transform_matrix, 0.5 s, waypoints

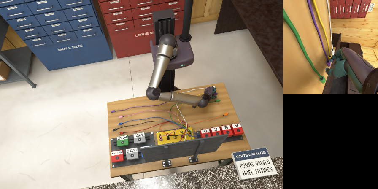R 294 319 19, -1 76 -65, -100 -1 0, 12, tips 15 28 125, 14 68 126, 6 43 74, -10 40 66, -22 39 60. Base. Camera 1012 -174 1408, -51 -4 -86, 12 99 -12
matrix: 0.005 -1.000 -0.011 0.294 -0.645 -0.011 0.764 0.319 -0.764 0.003 -0.645 0.019; gripper: 0.012; thumb: 0.015 0.028 0.125; index: 0.014 0.068 0.126; middle: 0.006 0.043 0.074; ring: -0.010 0.040 0.066; little: -0.022 0.039 0.060
base: 0.000 0.000 0.000

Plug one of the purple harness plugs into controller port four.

matrix: 0.005 -1.000 -0.008 0.296 -0.647 -0.009 0.762 0.319 -0.762 0.001 -0.648 0.013; index: 0.016 0.065 0.125; little: -0.021 0.039 0.058
